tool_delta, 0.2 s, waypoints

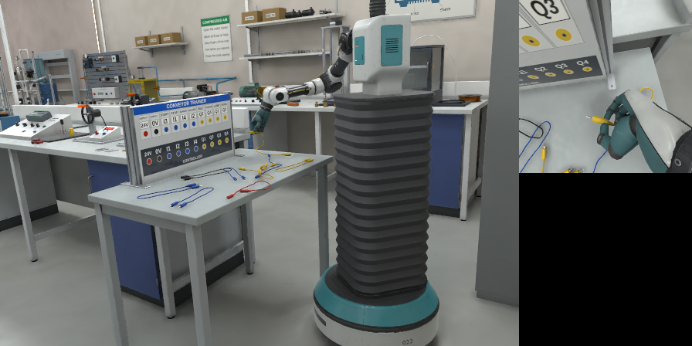R -48 347 2183, -20 71 -68, -46 55 70, 0, tips 18 35 106, 18 57 108, 7 45 63, -10 43 56, -22 42 51. Base. Camera 1256, -1 25 97, 100 6 0

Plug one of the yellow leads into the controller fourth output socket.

R524509501477520523501t500505498i501494496m500500500r500500500l501499501 B500499500
